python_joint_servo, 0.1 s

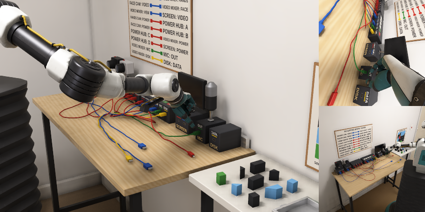R joints -14 64 92 58 -28 -42, 442 -580 88, 33 -46 -82, 81 58 0, 12, tips 16 28 124, 15 66 126, 6 43 73, -10 40 64, -21 39 59. Torso joints 415. Base. Camera -801 -1184 600, 82 48 -31, 50 -87 -3
arm.servo_j([-0.251, 1.119, 1.609, 1.013, -0.481, -0.732])
arm.gripper.move(0.012)
arm.move_thumb(0.016, 0.028, 0.124)
arm.move_index(0.015, 0.066, 0.126)
arm.move_middle(0.006, 0.043, 0.073)
arm.move_ring(-0.010, 0.040, 0.064)
arm.move_little(-0.021, 0.039, 0.059)
torso.move(0.415)
base.move(0.000, 0.000, 0.000)

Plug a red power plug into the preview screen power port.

arm.servo_j([-0.262, 1.057, 1.652, 0.605, -0.554, -0.282])
arm.move_index(0.014, 0.067, 0.125)
arm.move_ring(-0.010, 0.040, 0.066)
